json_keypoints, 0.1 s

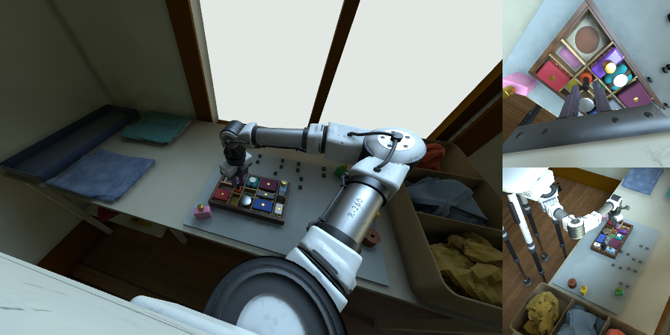R 619 175 102, -1 0 -100, 86 -51 -1, 25. Base. Camera 247 21 620, 65 18 -74, 26 -97 0
{"arm": {"points": [620.2, 174.3, 221.9, 600.0, 186.3, 102.1, 638.8, 163.1, 101.8]}, "base": [0.0, 0.0, 0.000]}

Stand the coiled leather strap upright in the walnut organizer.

{"arm": {"points": [618.5, 161.1, 235.5, 581.2, 183.4, 115.8, 654.2, 139.4, 115.2]}}
